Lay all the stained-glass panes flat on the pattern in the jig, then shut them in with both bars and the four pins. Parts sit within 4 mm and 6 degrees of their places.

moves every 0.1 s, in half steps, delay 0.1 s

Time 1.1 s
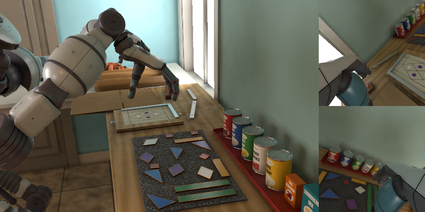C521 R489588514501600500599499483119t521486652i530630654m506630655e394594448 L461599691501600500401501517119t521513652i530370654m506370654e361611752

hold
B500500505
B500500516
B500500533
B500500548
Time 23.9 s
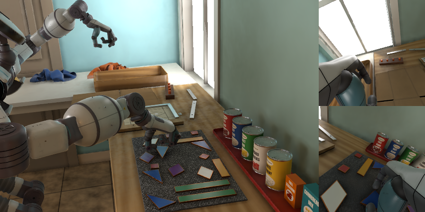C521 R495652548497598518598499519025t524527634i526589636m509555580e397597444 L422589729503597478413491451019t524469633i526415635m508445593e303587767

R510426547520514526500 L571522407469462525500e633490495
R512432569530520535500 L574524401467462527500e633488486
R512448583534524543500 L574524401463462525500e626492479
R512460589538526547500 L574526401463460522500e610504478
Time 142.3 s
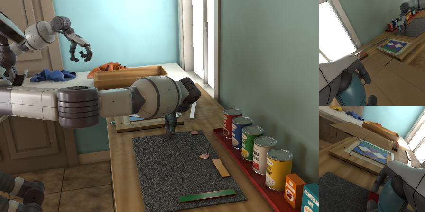C521 R502652584483599499487499599011t525534634i526577636m509554584e437584487 L384606727498599483401501517019t525469633i525414635m509446593e259600757

R508486605507498501500e535498569
R511492616508498500500e536502579
R508504616507498501500m500501498e534516579
R508502610508498500500e531514579
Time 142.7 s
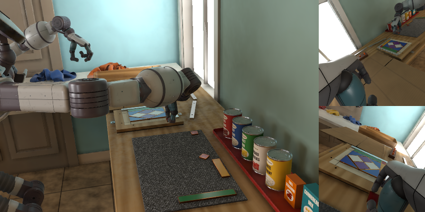C521 R504649606482598503485494599011t525534634i526577636m509554581e445585503 L384606727498599483401501517019t525469633i525414635m509446593e258599757

R507510586507498501500
R505510559
R501524527503500500500
R501518510
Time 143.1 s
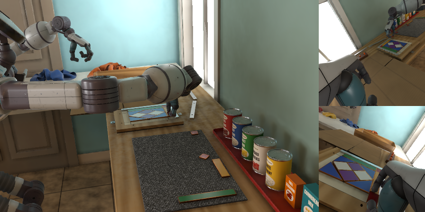C521 R505651623481598506484491598012t525534634i526577636m509555579e448588514 L384606727498599483401501517019t525469633i525414635m509446593e258599757

R501512499
hold
R500500500
hold
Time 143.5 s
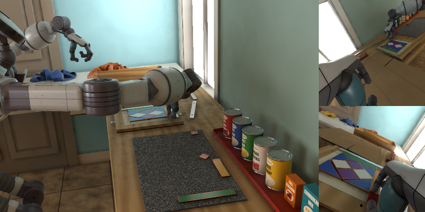C521 R505653623481598507484490598012t525534634i526577636m509555579e448589514 L384606727498599483401501517019t525469633i525414635m509446593e258599757

hold
R500506500501500499500
R500510500503500497500
R501512501503498497500
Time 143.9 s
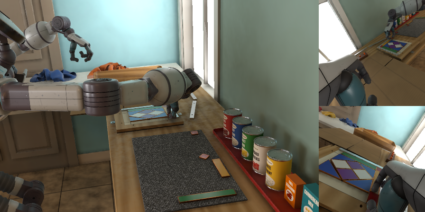C521 R505654623482598508484489598012t525534634i526577636m509555579e448590513 L384606727498599483401501517019t525469633i525414635m509446593e258599757

R503510503
R503508506503498500500
R503504506
R501500504500500500500e501494504
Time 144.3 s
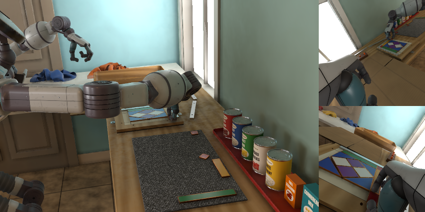C521 R506655624483598509482487598012t525534634i526577636m509555579e448592514 L384606727498599483401501517019t525469633i525414635m509446593e258599757

Re500492500
R500500500
hold
hold
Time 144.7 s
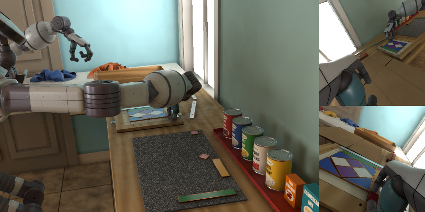C521 R506655624483598509482488598012t525534634i526577636m509555579e448591514 L384606727498599483401501517019t525469633i525414635m509446593e258600757

hold
R500502500t500507497i501494498
Rt500499500i500499500
Ri500501500
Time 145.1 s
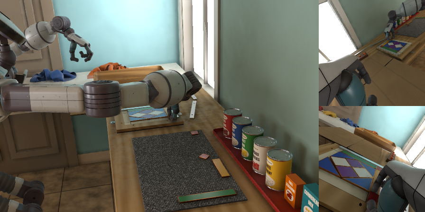C521 R506656624483598509482488598012t525534634i526578636m509555579e448591514 L384606727498599483401501517019t525469633i525414635m509446593e258600757

hold
Rt500498500i500502500
Rt500497500i499506500m500499504
R500492500t500495500i499507500m500499508
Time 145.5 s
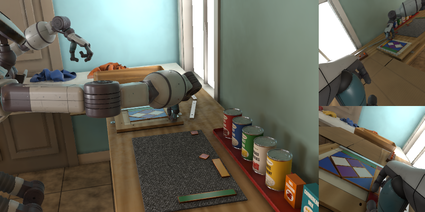C521 R506656624483598509482488598014t524533634i526579636m509555579e448591514 L384606727498599483401501517019t525469633i525414635m509446593e258600757

R500482497500502500500t500498499m500498509
R501466487500508500500t500500499m500500508
R504456470500516500500i500501499m500501506e486470458
R509462443500532500500e473462425
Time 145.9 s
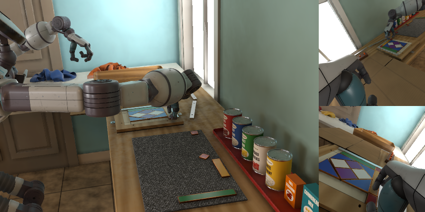C521 R506651623483598510486488598019t524530633i525585636m509554590e447588510 L385606727498599483401501517019t525469633i525414635m509446593e258600757

R512476415497548500500e458460395
R513490397497558500500e445464380
R513496391499562501500e440460385 Le500502500
R513500391499564501500e435456395 Le500494500
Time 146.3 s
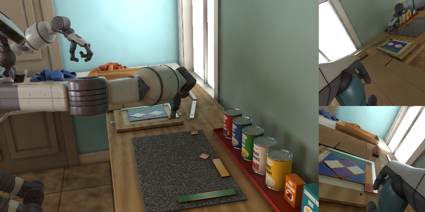C521 R509647605487598513522490597019t524530633i525585635m509555592e437579487 L384606727498599483401501517019t525469633i525414635m509446593e259601757

R516494394500564500500e434452408
R512502393499564501500e435454421
R513498394499564501500e438466429
R513504394497562503500e442474439
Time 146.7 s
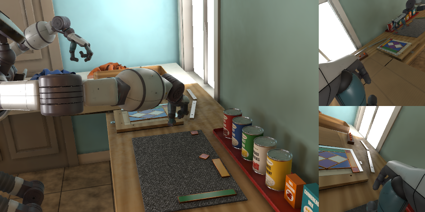C521 R512646582493598518564490576019t524530633i525585635m509555592e423571469 L384606727498599483401501517019t525469633i525414635m509446593e258600757

R516500397496560501500e444490440
R513500397496562501500e448520442
R515500395499564501500e451546442
R516500391499566501500e458544452
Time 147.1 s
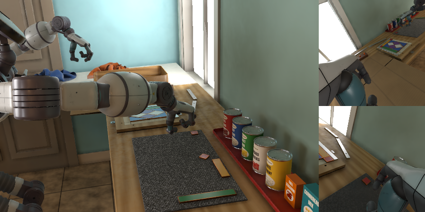C521 R515647561500598519591492541019t524530633i525586635m509555592e412574457 L384606727498598483401501517019t525469633i525414635m509446593e258600757

R519498391497566503500e463524463 Le494494500
R517500393497564503500e469522472
R516502391497564503500e473524476
R517500393497566503500
